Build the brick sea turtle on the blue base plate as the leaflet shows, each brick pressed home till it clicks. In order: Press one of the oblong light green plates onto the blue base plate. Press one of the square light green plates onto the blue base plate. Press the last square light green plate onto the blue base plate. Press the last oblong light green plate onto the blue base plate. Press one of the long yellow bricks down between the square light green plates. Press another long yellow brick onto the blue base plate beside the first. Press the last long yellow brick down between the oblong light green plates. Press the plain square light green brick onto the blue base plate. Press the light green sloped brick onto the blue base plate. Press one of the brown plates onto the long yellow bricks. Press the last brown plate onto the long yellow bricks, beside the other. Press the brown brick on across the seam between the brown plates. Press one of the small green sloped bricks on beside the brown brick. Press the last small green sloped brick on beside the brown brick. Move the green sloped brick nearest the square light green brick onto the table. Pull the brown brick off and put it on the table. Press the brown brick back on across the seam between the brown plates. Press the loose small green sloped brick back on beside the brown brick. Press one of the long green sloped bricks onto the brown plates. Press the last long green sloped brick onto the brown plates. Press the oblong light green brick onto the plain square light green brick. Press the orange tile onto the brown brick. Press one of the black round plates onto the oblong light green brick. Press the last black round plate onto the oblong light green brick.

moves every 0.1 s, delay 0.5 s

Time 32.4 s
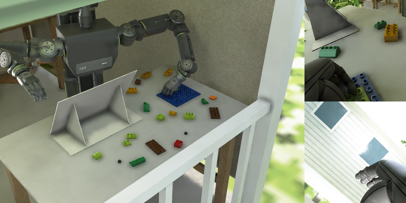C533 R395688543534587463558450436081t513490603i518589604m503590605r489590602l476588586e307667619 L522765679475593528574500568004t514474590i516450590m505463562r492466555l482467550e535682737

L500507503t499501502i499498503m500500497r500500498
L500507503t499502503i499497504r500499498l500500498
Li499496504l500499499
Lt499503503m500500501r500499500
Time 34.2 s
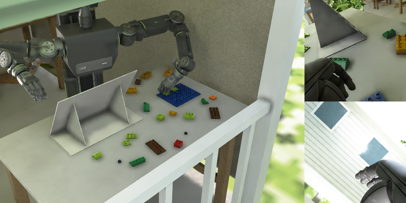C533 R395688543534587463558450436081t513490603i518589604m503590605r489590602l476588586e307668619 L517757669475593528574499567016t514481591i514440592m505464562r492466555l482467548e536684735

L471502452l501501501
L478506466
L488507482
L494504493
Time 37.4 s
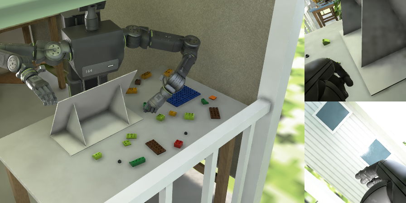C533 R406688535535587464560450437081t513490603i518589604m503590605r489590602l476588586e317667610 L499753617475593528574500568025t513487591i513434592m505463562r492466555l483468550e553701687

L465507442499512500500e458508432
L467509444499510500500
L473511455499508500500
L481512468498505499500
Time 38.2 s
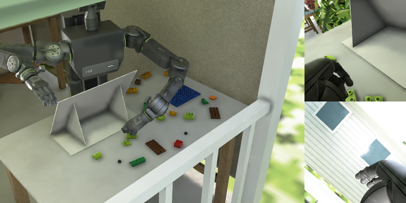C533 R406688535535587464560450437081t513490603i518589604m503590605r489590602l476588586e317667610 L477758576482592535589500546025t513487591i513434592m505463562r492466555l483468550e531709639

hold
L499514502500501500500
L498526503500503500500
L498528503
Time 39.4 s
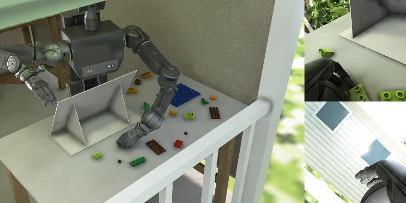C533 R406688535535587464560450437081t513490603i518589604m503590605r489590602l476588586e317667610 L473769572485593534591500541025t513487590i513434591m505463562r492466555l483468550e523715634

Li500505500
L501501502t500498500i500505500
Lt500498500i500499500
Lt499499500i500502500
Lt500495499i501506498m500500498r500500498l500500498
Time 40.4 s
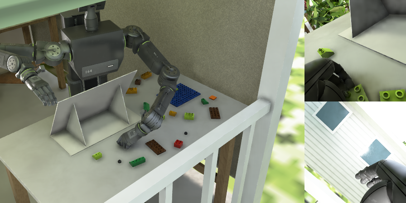C533 R406688535535587464560450437081t513490603i518589604m503590605r489590602l476588586e317667610 L474769572485593534591500541017t514482590i514442591m505463562r492466555l483468550e523715634

Lr500500498l500500498
hold
L500498502m500500498r499500498l500500498
L501484502e505491500
L504467505500499500500e514482504
L515458520500497500500t500494497i500508497m500499498r500499498l500499499e530479518
L527462538500496500500i500507498e543482537
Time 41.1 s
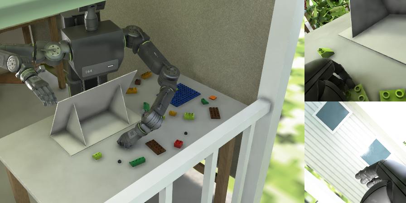C533 R406688535535587464560450437081t513490603i518589604m503590605r489590602l476588586e317667610 L474769572485593534591500541016t514481591i515442591m505463556r492466550l483468546e523715634

L538475553500495500500i501508497e548488553
L544488560500495501500t500492497i501509497r500499499l500499499e545492562
L546496563501494501500i502510496
L546500563501493501500t501490496i502511495r500499499
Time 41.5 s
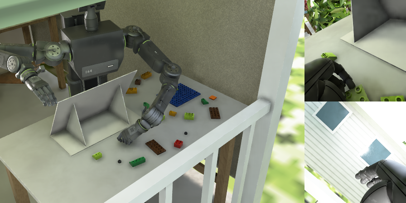C533 R406688535535587464560450437081t513490603i518589604m503590605r489590602l476588586e317667610 L475761574485593534591499542016t514482591i515442591m505463554r491466549l482467544e528710636

L546501564501493500500l500499500
L546501564501493500500
L546501564501493500500
L546501564501493501500
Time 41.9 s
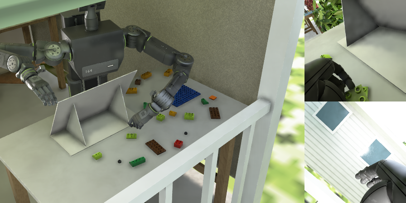C533 R406688535535587464560450437081t513490603i518589604m503590605r489590602l476588586e317667610 L489755593482593532587500548016t514481591i514442592m505462553r492465547l482466543e545706657

L546502564501493501500
L546501563501493500500
L546501563501493500500
L546502563501494500500
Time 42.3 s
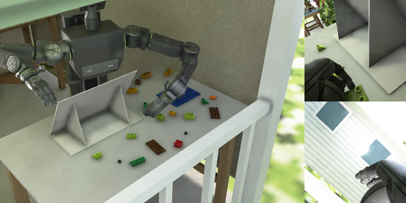C533 R406688535535587464560450437081t513490603i518589604m503590605r489590602l476588586e317667610 L505755615479593530583500556016t515481591i514442592m505462553r492464547l482465543e553703684

L546505563501494500500
L543510560501495500500
L532516546
L520521529501498500500
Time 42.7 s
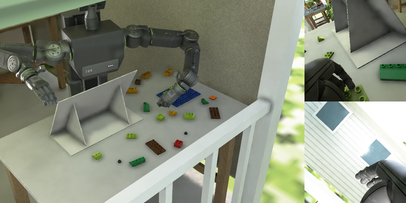C533 R406688535535587464560450437081t513490603i518589604m503590605r489590602l476588586e317667610 L521755637476593528577501564016t515481591i514442592m505462553r492464547l482465543e552695709

L510518514
L504511506t499492497i501509497
Lt499493497
Lt499496498i501505499r500499500
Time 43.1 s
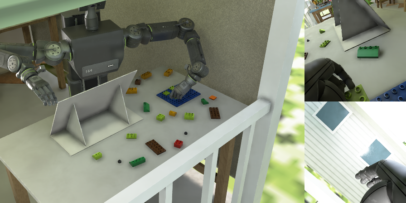C533 R406688535535587464560450437081t513490603i518589604m503590605r489590602l476588586e317667610 L535758656474593526573501569016t515481591i514442592m505462553r492464547l482465543e548688721

hold
hold
Li501506498
L500500500501500499500
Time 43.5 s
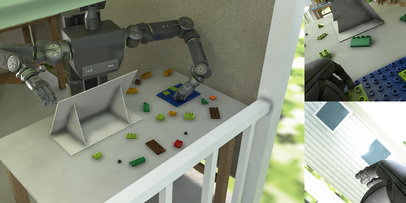C533 R406688535535587464560450437081t513490603i518589604m503590605r489590602l476588586e317667609 L539763661473593527572501570016t514481591i514442592m505462553r492464547l482465543e547687723

L499501500503500497500
L498503500506501495500
L499504501
L499504501
L499504501501500499500
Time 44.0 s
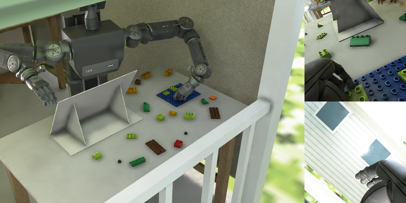C533 R406688535535587464560450437081t513490603i518589604m503590605r489590602l476588586e317667609 L539763661474593527572500569016t514481591i514442592m505462553r492464547l482465543e547687723

L499504501
L500504501
L501503501
L500502501
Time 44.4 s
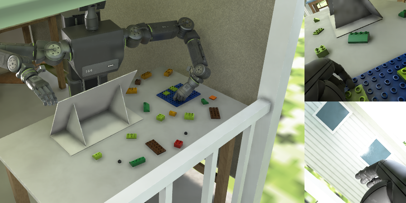C533 R406688535535587464560450437081t513490603i518589604m503590605r489590602l476588586e317667610 L539765661478592532572493569016t514481591i514442592m505462553r492464547l482465543e547688722

L498500501
L498500500
hold
L500500499
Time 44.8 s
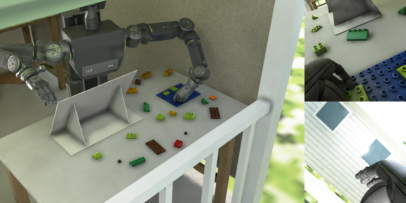C533 R406688535535587464560450437081t513490603i518589604m503590605r489590602l476588586e317667610 L539766661479592533572492569016t514481591i514442592m505462553r492464547l482465543e547689722

L501500500
L501501500
L500502501
L499504502
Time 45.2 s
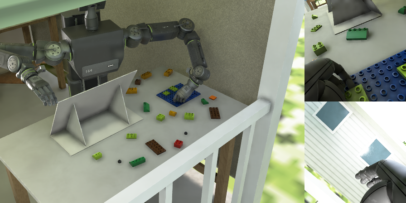C533 R406688535535587464560450437081t513490603i518589604m503590605r489590602l476588586e317667609 L538766661479592533572492569016t514481591i514442592m505462553r492464547l482465543e547689722

L499506502i501507498
L499507501t500495498i501508498
L499509502t500493498i501508498
Lt500492497i501508498
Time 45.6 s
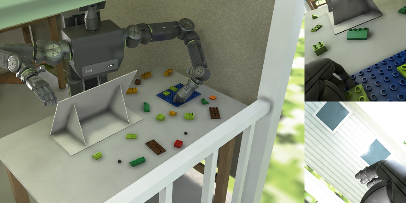C533 R406688535535587464560450437081t513490603i518589604m503590605r489590602l476588586e317667609 L539767661479592533572492569016t514481591i514442592m505462553r492464547l482465543e548689722

L500508502t500490496i501509497
Li501510497
hold
hold
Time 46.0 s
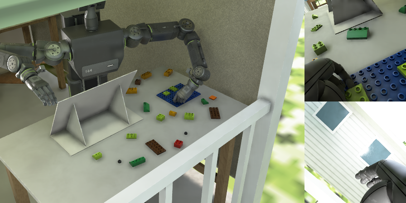C533 R406688535535587464560450437081t513490603i518589604m503590605r489590602l476588586e317667610 L539767661478592532572493569016t514482591i515443590m505462553r492464547l482465543e548689721

L500503501t500495498i500505499
L500500501500500500500t500499500i500501500
L500499501t500501500i500499500
Lt500502500i500498500
L499498500t500504500i500498500
L499496500i500497500
L499490501499500500500t499502500m500500501r500501501l500500501
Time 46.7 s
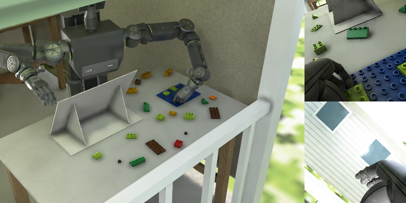C533 R406688535535587464560450437081t513490603i518589604m503590605r489590602l476588586e317667610 L539767661478592532572493569016t515482591i515442590m505462553r492464547l482465543e548689721

L500485501498500501500i499497501m500501505l500500502
L500487502498501502500m500500505r500502505l501502504
L500492502497501502500t500497500i499501502m500501508r500502508l501502506
L500498502497501503500t500491500i500508501
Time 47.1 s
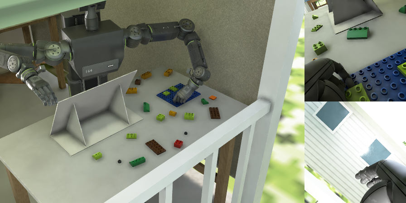C533 R406688535535587464560450437081t513490603i518589604m503590605r489590602l476588586e317667610 L539767660478592532572493569020t515484591i515440590m505462553r492464547l482465543e548689721

L500500502i500505501
L500501502498501502500t500496499i500503499r499500500
L499502501t500502500i500502500r499500500
L499503501t500501500i500505500
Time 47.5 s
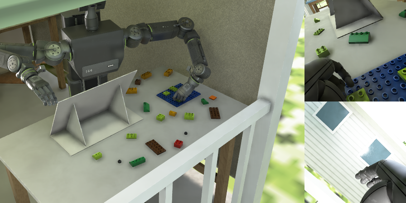C533 R406688535535587464560450437081t513490603i518589604m503590605r489590602l476588586e317667610 L539763660478593530572495569022t514486591i514437590m505463557r492465549l482465545e547688723

L499504501t500499500r500500501
L500504501t500496500
L500505500t500495500i500501500
L499505500t500499500i500501500
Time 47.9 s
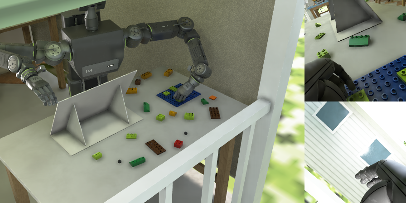C533 R406688535535587464560450437081t513490603i518589604m503590605r489590602l476588586e317667610 L539763661475593528573499568012t514478590i514443591m505464562r491466555l482467550e547687723

L499506501t501497498i501505498m500500499r500500499l500500499
L500507501t501494497i501508497m500500497r500500497l500500498
L501509502t501491496i501509497l501500498
L501509502t501495498i501504500m500500497l501500498
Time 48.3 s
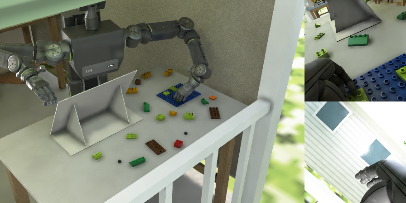C533 R406688535535587464560450437081t513490603i518589604m503590605r489590602l476588586e317667610 L539764661475593528574500568009t514477591i515447592m505464562r491466556l482467550e547688723

L500509502t500498500i500499501m500500497r500500498l501500498
Lt499502502i499496503r500500498
L500507502t498503503i498495504m500500497r500500498l500500498
Li498494505r500499498
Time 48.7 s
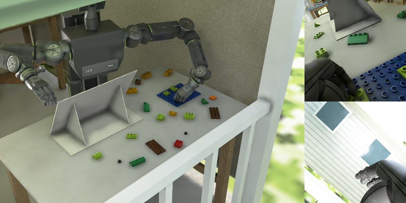C533 R406688535535587464560450437081t513490603i518589604m503590605r489590602l476588586e317667610 L538766661475593527574500568003t515473589i516452589m505464561r491466555l482467549e547689722

L500507502t498504504m500499499l500499499
Li498493505m500499501r500499500l500499500
L500506502t498505504m500500503r500499501l500500501
L500502501m500500503r500500502l500501502
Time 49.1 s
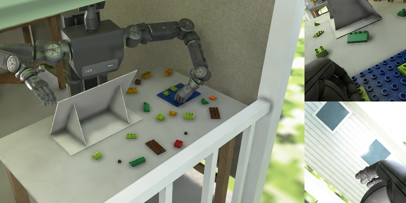C533 R406688535535587464560450437081t513490603i518589604m503590605r489590602l476588586e317667610 L539767661475593527574500568000t516468586i517456586m505464556r492467551l482467546e548689721

L500498501l500500501
L500495501t498506503i498494504m500500502r500500502l500500501
L500491501t499506503i499494503m500500502r500500502l501501502
L501478500499498500500t499505502i499495502
L503464498498495500500m500500502r500500502l501501502
L511453488497489499500m500500502
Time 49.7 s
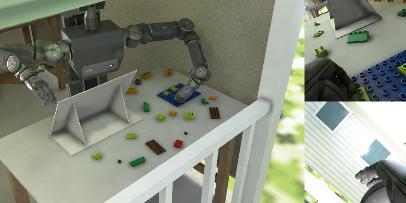C533 R406688535535587464560450437081t513490603i518589604m503590605r489590602l476588586e317667610 L539766660475593528574500568000t516469588i516452589m505463558r492466552l482467547e548689722

L521449477495483499500
L531453466494477499500m500500501r500500501
L536460461493474499500l500499501
L538465459492472498500
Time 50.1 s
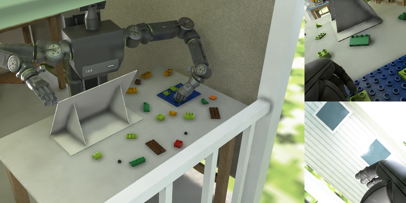C533 R406688535535587464560450437081t513490603i518589604m503590605r489590602l476588586e317667610 L539760660475593526572500569008t515475591i515446592m505463560r492466554l482468549e546686724

L537468459492471497500
L536470460492470496500
L534471461492469496500
L534471462492469495500
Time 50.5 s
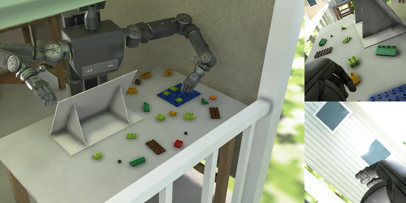C533 R406688535535587464560450437081t513490603i518589604m503590605r489590602l476588586e317667610 L549743649471595514553504585009t514476591i514445592m505463562r492466555l482468550e546684726

L534471467492468494500
L535472484493468493500
L533475504493468492500
L525483530495468491500
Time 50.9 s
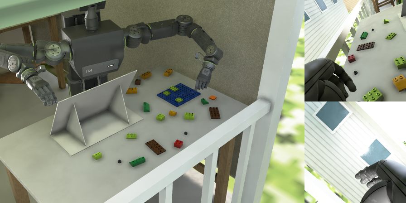C533 R406688535535587464560450437081t513490603i518589604m503590605r489590602l476588586e317667610 L560734636473596498525510596009t514476591i514445592m505463562r492466556l482467550e546684724

L515491548495469491500e467469546
L506498559496470491500e459463547
L502501562497470492500e455461542
L501502564498472492500e453466537
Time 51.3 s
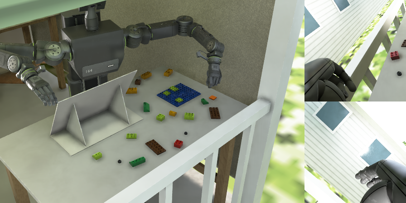C533 R406688535535587464560450437081t513490603i518589604m503590605r489590602l476588586e317667610 L575723627486597480484518597009t514476591i514445592m505463562r492466556l482467550e546683725

L501501565499473493500e452483537
L502501568499474493500
L503502568500476494500
L503503560501481495500
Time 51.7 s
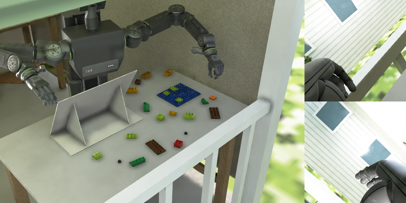C533 R406688535535587464560450437081t513490603i518589604m503590605r489590602l476588586e317667610 L580722645506596473451526583009t514476591i514445592m505463562r492466556l482467550e533670741

L503503547501487497500
L502502528
hold
L501501503501499500500
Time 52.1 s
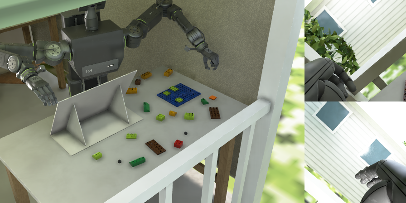C533 R406688535535587464560450437081t513490603i518589604m503590605r489590602l476588586e317667609 L580722666521595476432532566009t514476591i514445592m505463562r492466556l482467550e520666751

L501500501
hold
hold
hold
